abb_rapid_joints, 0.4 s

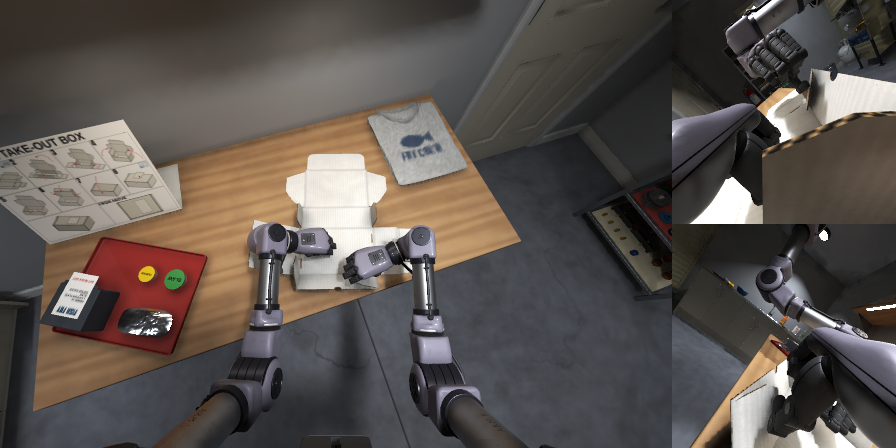R joints 5 -3 94 71 -112 -88, 337 -39 61, -20 54 -82, -29 77 58, 9, tips 15 18 109, 22 42 64, 5 44 74, -11 40 66, -27 37 60. L joints 7 -10 89 46 -88 -83, 431 28 10, 5 -33 -94, -9 94 -33, 3, tips 14 -24 107, 22 -42 64, 5 -44 74, -11 -40 67, -27 -37 60. Torso joints 601. Base. Head 0 69. Camera 217 0 808, 37 0 -93, 0 -100 0
T_ROB_R: MoveAbsJ [4.9,-3.2,93.7,70.8,-112.1,-87.9], vmax, fine, tool0;
T_ROB_R: g_MoveTo 9.5;
T_ROB_R: Set_thumb [15.0,18.3,108.5];
T_ROB_R: Set_index [21.7,41.9,63.6];
T_ROB_R: Set_middle [5.0,43.7,74.1];
T_ROB_R: Set_ring [-11.3,39.9,66.1];
T_ROB_R: Set_little [-27.0,37.3,59.6];
T_ROB_L: MoveAbsJ [6.8,-10.2,88.6,45.9,-87.5,-83.0], vmax, fine, tool0;
T_ROB_L: g_MoveTo 3.3;
T_ROB_L: Set_thumb [13.9,-24.2,107.0];
T_ROB_L: Set_index [21.6,-41.5,63.8];
T_ROB_L: Set_middle [5.0,-43.5,73.9];
T_ROB_L: Set_ring [-11.3,-40.0,66.5];
T_ROB_L: Set_little [-27.0,-37.3,59.6];
Set_torso [600.8];
Set_base [0.0,0.0,0.0];
Set_head [0.0,68.7];

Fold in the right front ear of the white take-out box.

T_ROB_R: MoveAbsJ [8.6,1.5,98.3,78.4,-111.2,-78.4], vmax, fine, tool0;
T_ROB_R: g_MoveTo 9.1;
T_ROB_R: Set_thumb [15.4,18.6,108.6];
T_ROB_R: Set_index [21.4,41.9,63.6];
T_ROB_R: Set_middle [5.0,43.6,74.1];
T_ROB_R: Set_ring [-11.2,40.1,65.6];
T_ROB_R: Set_little [-26.7,37.3,60.2];
T_ROB_L: MoveAbsJ [6.8,-8.2,83.8,51.9,-85.5,-86.3], vmax, fine, tool0;
T_ROB_L: g_MoveTo 9.1;
T_ROB_L: Set_thumb [15.5,-18.1,107.9];
T_ROB_L: Set_index [21.2,-41.1,64.5];
T_ROB_L: Set_middle [5.0,-43.5,73.7];
T_ROB_L: Set_ring [-11.3,-39.9,66.6];
T_ROB_L: Set_little [-26.9,-37.3,59.5];
Set_torso [599.0];
Set_base [-0.1,0.0,0.0];
Set_head [0.2,68.7];
